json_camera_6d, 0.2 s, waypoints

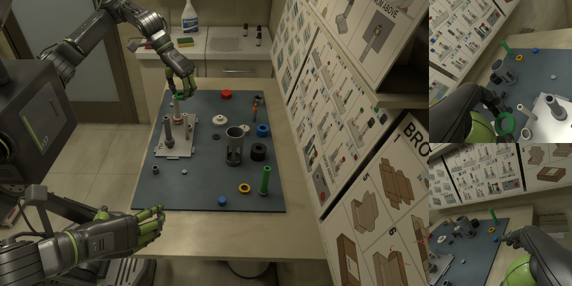R -174 141 584, 1 -12 99, 100 2 -1, 96, tips 15 -12 123, 21 106 124, 4 106 125, -13 107 122, -28 104 102. L -110 -162 912, 1 74 67, -85 -35 40, 32, tips 15 -21 125, 24 -68 126, 7 -69 125, -10 -43 56, -22 -41 51. Base. Camera 674, 0 -74 -67
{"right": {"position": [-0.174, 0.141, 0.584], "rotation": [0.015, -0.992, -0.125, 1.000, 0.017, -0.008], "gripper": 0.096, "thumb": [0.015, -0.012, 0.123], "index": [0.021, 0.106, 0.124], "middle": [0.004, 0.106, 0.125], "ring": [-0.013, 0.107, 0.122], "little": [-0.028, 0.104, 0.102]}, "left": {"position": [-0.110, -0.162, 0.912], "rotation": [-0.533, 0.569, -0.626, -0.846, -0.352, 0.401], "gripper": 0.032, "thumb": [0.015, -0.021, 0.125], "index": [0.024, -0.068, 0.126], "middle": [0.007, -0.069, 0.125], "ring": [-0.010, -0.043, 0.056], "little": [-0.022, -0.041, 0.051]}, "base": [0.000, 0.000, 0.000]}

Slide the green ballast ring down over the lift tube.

{"right": {"position": [-0.174, 0.140, 0.584], "rotation": [0.015, -0.992, -0.124, 1.000, 0.017, -0.009], "gripper": 0.096, "thumb": [0.015, -0.012, 0.123], "index": [0.021, 0.106, 0.124], "middle": [0.004, 0.106, 0.125], "ring": [-0.013, 0.107, 0.122], "little": [-0.028, 0.104, 0.102]}, "left": {"position": [-0.128, -0.182, 0.949], "rotation": [-0.534, 0.569, -0.625, -0.846, -0.356, 0.398], "gripper": 0.017, "thumb": [0.016, -0.033, 0.122], "index": [0.023, -0.062, 0.124], "middle": [0.006, -0.063, 0.123], "ring": [-0.010, -0.043, 0.055], "little": [-0.021, -0.041, 0.052]}, "base": [0.000, 0.000, 0.000]}
